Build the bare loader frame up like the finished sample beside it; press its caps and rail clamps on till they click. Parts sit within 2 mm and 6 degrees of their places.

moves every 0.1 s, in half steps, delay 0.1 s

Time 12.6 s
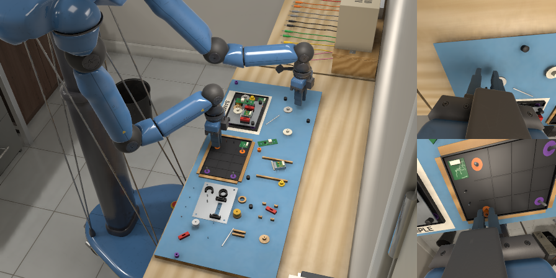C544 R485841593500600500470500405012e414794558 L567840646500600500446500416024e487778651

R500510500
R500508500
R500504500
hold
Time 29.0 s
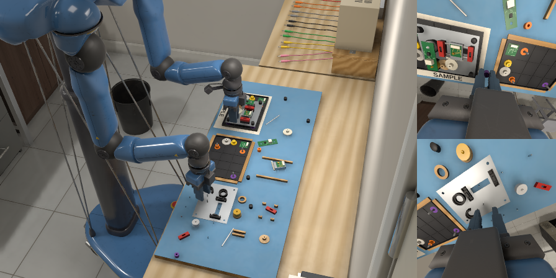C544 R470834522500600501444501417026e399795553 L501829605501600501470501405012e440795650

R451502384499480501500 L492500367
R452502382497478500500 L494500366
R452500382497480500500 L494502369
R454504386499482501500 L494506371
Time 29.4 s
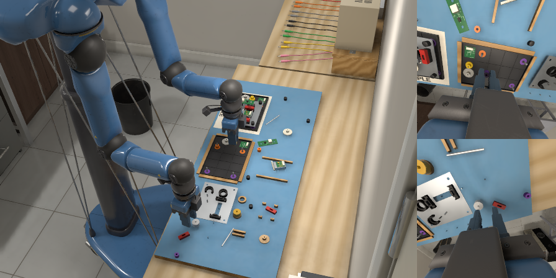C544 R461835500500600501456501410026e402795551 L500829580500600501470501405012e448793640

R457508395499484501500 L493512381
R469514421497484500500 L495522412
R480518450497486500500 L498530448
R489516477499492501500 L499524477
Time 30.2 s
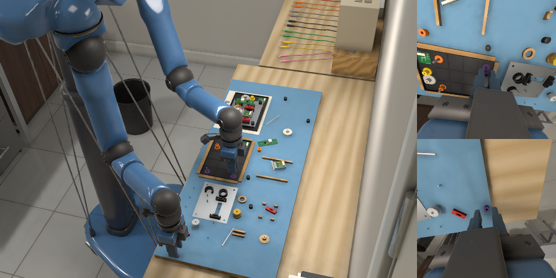C544 R452839478500600500470500405026e407794543 L499836556500600500470500405012e455787623

hold
hold
hold
hold
R500504500500498500500 L497502500
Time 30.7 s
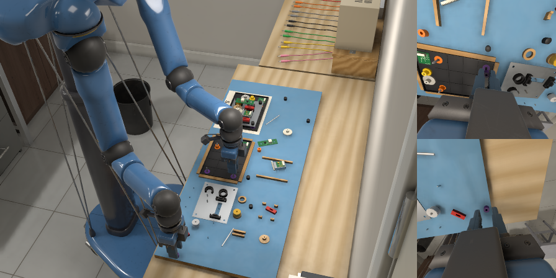C544 R452840478500600500470500405026e407794543 L499836556500600500470500405012e455787623

R501508499 L497504500
R501510499 L499508501
R501508499 L499510501
R500508500 L500510500
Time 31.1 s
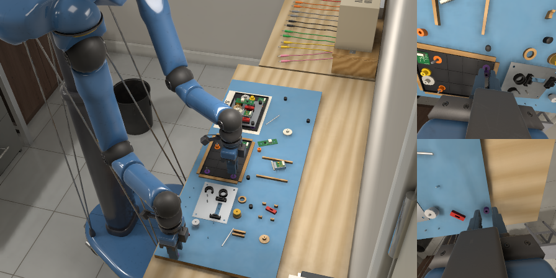C544 R452841478500600500470500404026e408794543 L498838557500600500470500405012e455787623

R499508501 L500510500
R499508501 L500510500
R500508500499500499500 L500510500
L500510500
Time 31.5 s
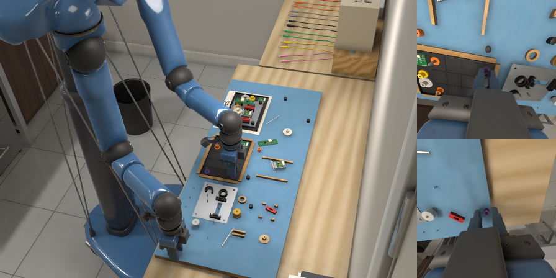C544 R452843478500600500470500404026e407795543 L498840556500600500470500405012e454787623

L500510500
L499510501
L499508501
L500504500
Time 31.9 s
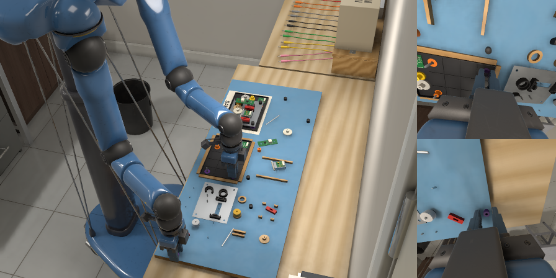C544 R452844478500600500470500404026e407795543 L498843557500600500470500405012e454787623

hold
L500500500
hold
R500500500500500500482 L500500500500500500510
L500500500500500500507
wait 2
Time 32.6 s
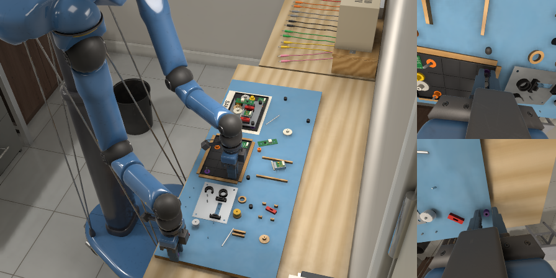C544 R452844478500600500470500404023e407795543 L498843556500600500470500405012e454787623

hold
hold
R500494503 L500496500
R500476506500500500496 L499480501
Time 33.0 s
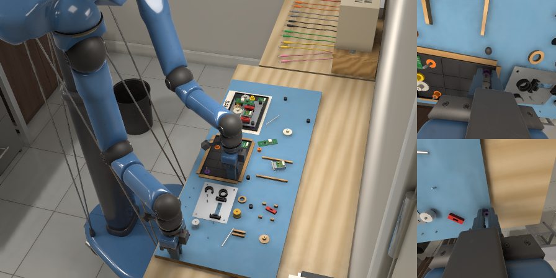C544 R452844478500600500470500404012e407795543 L498843556500600500470500405019e454787623

R504456514 L505464507500500500507
R513446546 L526464531
R522450584 L547472558
R529468612 L563484580
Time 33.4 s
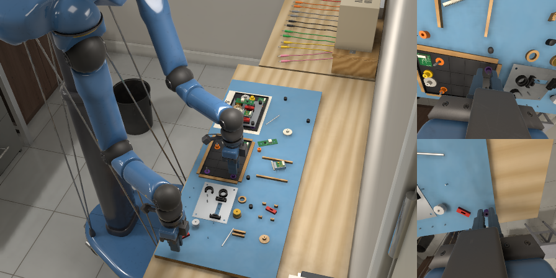C544 R454834485500600499470499405012e405795547 L502836561500600500470500405019e456788626

R534488624 L570494589
R534498627 L570502587
R533500628 L564508578
R533502628 L547514558
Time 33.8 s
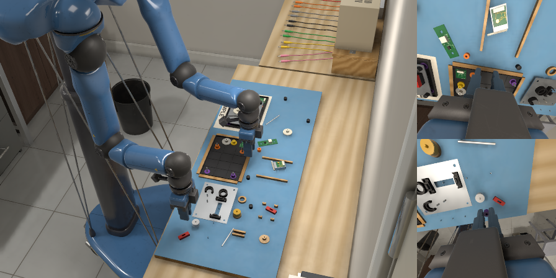C544 R461831508500600499470499404012e399795554 L516835578500600500470500405026e458789632

R534502627 L528518535
R534502627 L514516515
R533502628 L504510504
R533504626 L500506500
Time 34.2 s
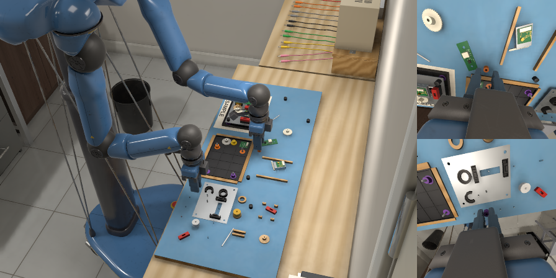C544 R469831540500600498470499404012e394795553 L523839587500600500470500405026e460789635

R531508616 L500506500
R523516588
R515522556
R507518528
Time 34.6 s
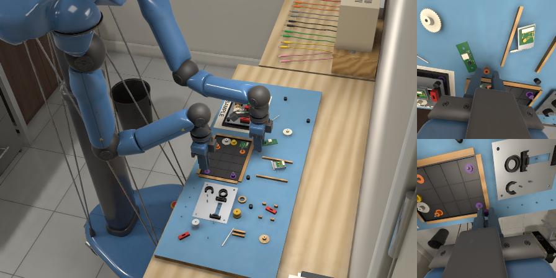C544 R475834562500600499470499404012e399795552 L523840587500600500470500405026e460789635

R502510510
R499508501
R500506500
hold
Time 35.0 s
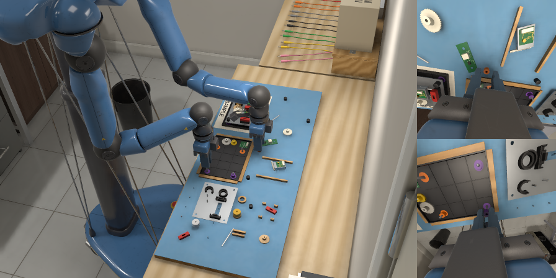C544 R476836564500600500470500404012e399795552 L523840587500600500470500405026e460789635

hold
hold
R499502499 L499502499
R499504499501502501500 L499506499
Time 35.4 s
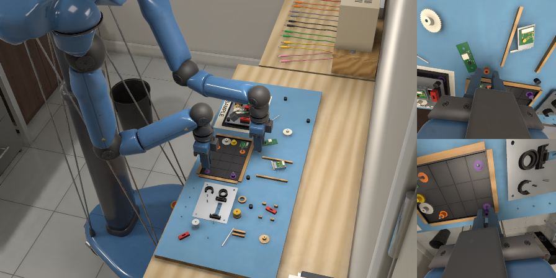C544 R476836564500600500470500404012e399795552 L523840587500600500470500405026e460789635

R499508499 L499508501499502501500
R500510500 L499508501
R499510501 L500508500500500500500
R500510500 L500510500
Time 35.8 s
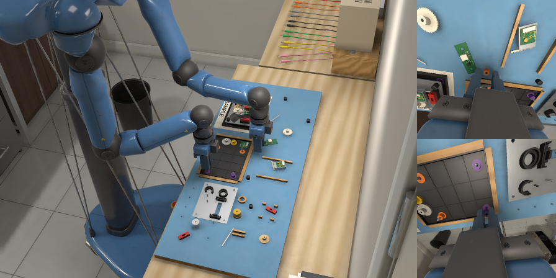C544 R475839564499600500470500405012e398795551 L523842587500600500469500405026e460789635

R500510500 L500508500
R500510500 L500508500
R500510500 L500506500
R500510500
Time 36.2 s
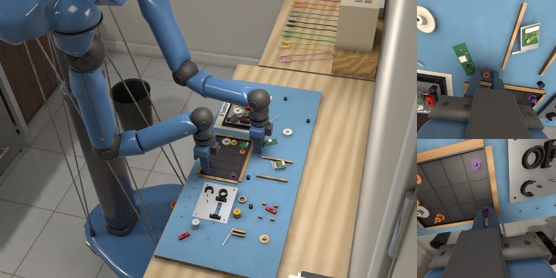C544 R475841564499600500470500405012e398795551 L523844587500600500470500405026e460789635

R500508500501500499500
R500508500
R500508500
hold
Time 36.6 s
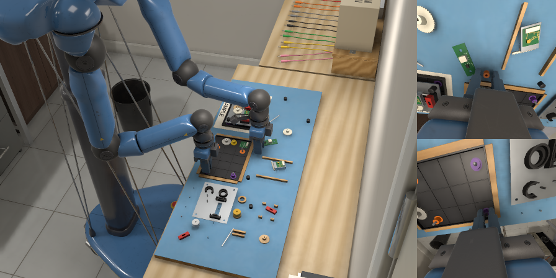C544 R476843564500600501470501405012e397795551 L523844587500600500470500405026e460789635

hold
R500500500500500500510 L500500500500500500482
R500500500500500500507
hold
hold
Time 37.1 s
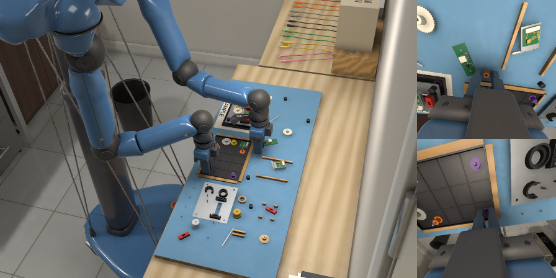C544 R476843564500600501470501405012e397795551 L523844587500600500470500405015e459789635

hold
hold
R500496500 L499496499
R499482499500504500500 L497478500500500500495
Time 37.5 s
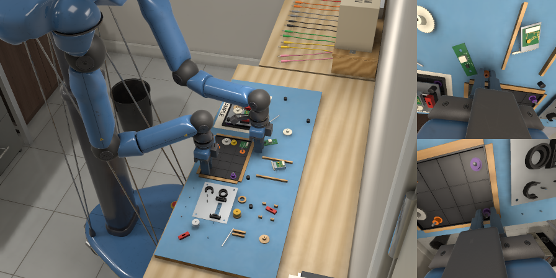C544 R476843564500600501470501405019e397795551 L523844587500600500470500405013e459789635

R499466499500510500529 L489458501
R502462494500532503500 L460452499500500500504
R506466484500556503500 L433458497
R511472467501568501500 L433482497
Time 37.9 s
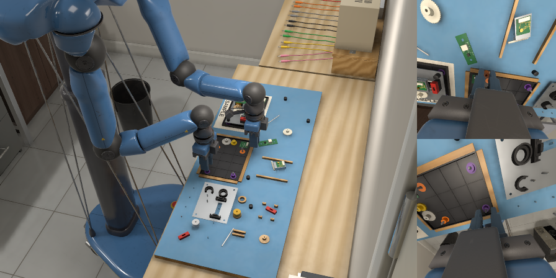C544 R476836562499600501453501412029e399795552 L517835586500600500470500405013e457790636

R516478450503574503500 L448504499
R523486429503576503500 L472512499
R529494416503576503500 L491512498
R533500409503576503500 L501508499
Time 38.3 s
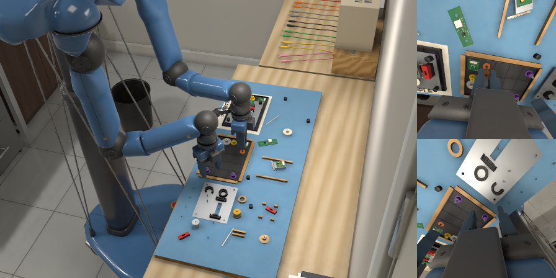C544 R481832547499600504409501458048e405795552 L507836586500600500470500405013e450792639

R533504409501576501500 L501506499
R526508426501574501500
R517512451503568500500
R510514474501554499500
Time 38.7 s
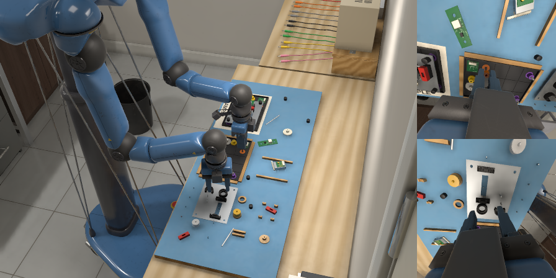C544 R487834531501600507401500513048e412794549 L508837586500600500470500405013e450792639

R505510488499536499500
R500508497499518499500
R500508500500506500500
R500506500
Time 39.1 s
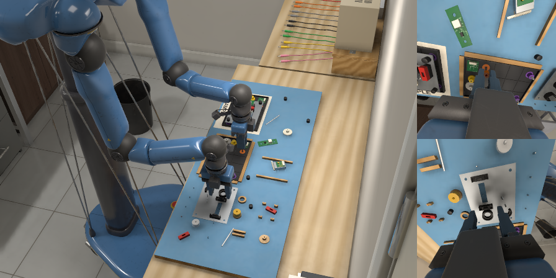C544 R487836530503600507405501530048e411795549 L508837586500600500470500405013e450792639

R500504500
R500504500
hold
hold
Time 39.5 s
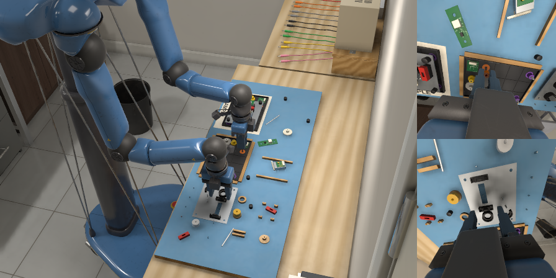C544 R487837530502600507405500530048e411795549 L508837586500600500470500405013e450792639

hold
R500500500 L500500503
R501506499 L500504503500498500500
R501510499 L499508501
R500510500 L500508500
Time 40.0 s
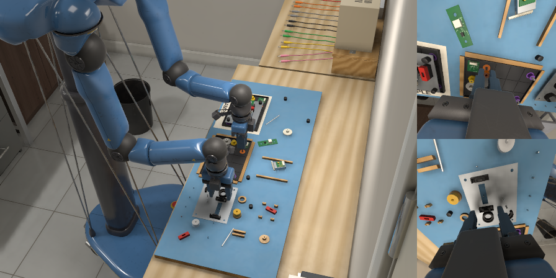C544 R488838529502600507405500530048e411795549 L508838586500600500470500404013e450792640

R499510501 L500510500
R500510500 L500510500
R500510500 L500510500
R500510500 L500510500
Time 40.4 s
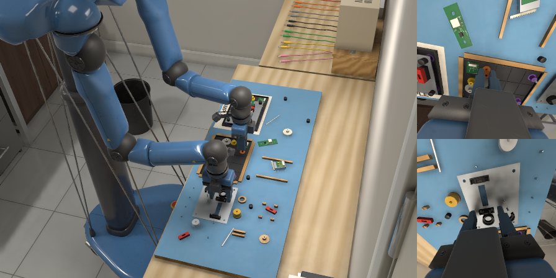C544 R488841529503600507405500530048e411795549 L508840586500600500470500404013e450793640

R500510500 L500510500
R500510500 L500510500
L500510500
R499502501 L499510501
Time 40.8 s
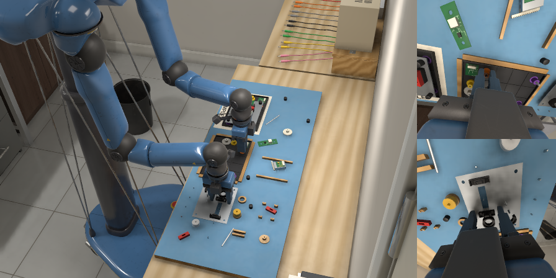C544 R488843529502600507405500530048e411795549 L508842586500600500470500404013e450793640

L499508501
hold
R500500500 L500500500
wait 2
R500500500500500500460 L500500500500500500510
R500500500500500500460 L500500500500500500506
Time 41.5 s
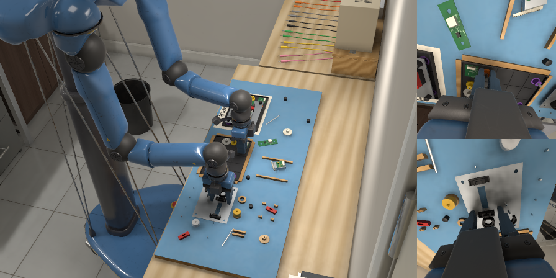C544 R488843530503600507405500530048e410795549 L508843586500600500470500404013e449793640

R500500500500500500460
hold
R500498500500500500460
hold
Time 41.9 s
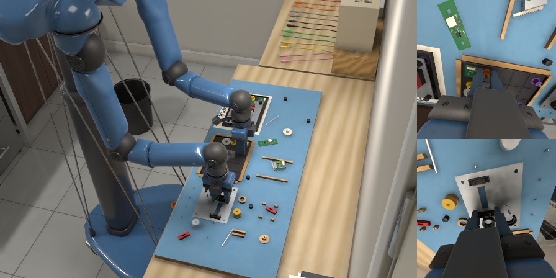C544 R488843530502600507405500530036e410795549 L508843586500600500470500404019e449793640

R500486500 L500490500
R500466500 L500472500500496500500
R502452515499500501500 L511462515500482500497
R507452546496500502500 L531466541500460500500
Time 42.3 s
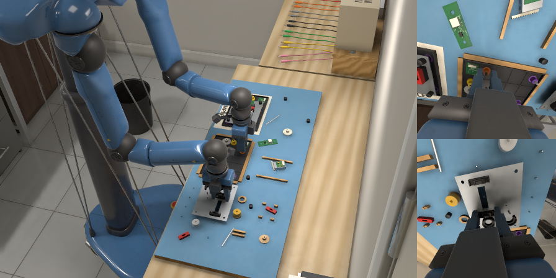C544 R488838530502600507405500530036e411795549 L508839587500600500473500404019e450793640

R514464574 L551478569500446500500
R518482594497500500500 L567490590500444500500
R519492602497500503500 L577496600500446500500
R519498602497500503500 L577500603501444499500
